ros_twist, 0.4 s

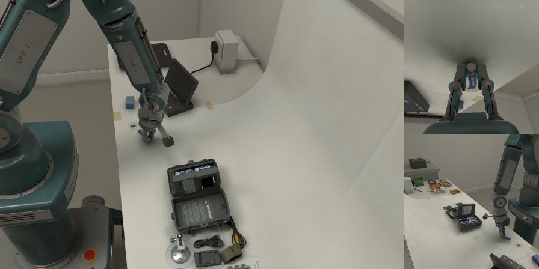R 344 146 23, -13 20 -97, -84 -54 0, 13. Base. Camera 348 -557 742, 16 69 -71, 98 -17 6

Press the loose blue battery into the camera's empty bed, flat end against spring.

twist: {linear: {x: 0.058, y: -0.092, z: 0.115}, angular: {x: -0.17, y: -0.01, z: -1.18}}
gripper: {position: 0.008}
cmd_vel: {linear: {x: 0.000, y: 0.000}, angular: {z: 0.000}}
